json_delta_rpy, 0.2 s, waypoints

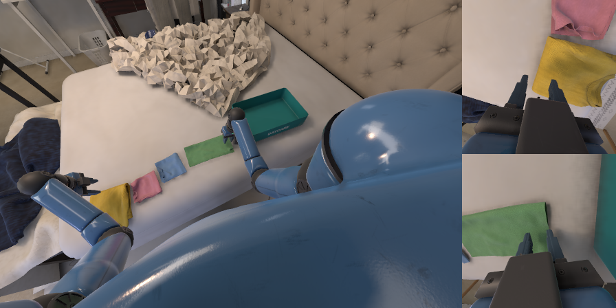R 548 -242 46, 14 16 -98, -8 -98 -17, 31. L 552 439 113, 21 -7 -97, -98 3 -21, 45. Base. Camera 88 -29 808, 42 -22 -88, -45 -89 0

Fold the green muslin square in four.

{"right": {"position": {"x": 1.1, "y": -0.7, "z": -7.9}, "rotation": {"roll": -0.6, "pitch": 0.3, "yaw": 1.1}}, "left": {"position": {"x": 2.6, "y": 7.0, "z": -2.7}, "rotation": {"roll": 0.2, "pitch": -0.2, "yaw": 0.0}, "grip": 0.51}, "base": {"forward": 0.0, "left": -0.1, "turn_left": 0.0}}
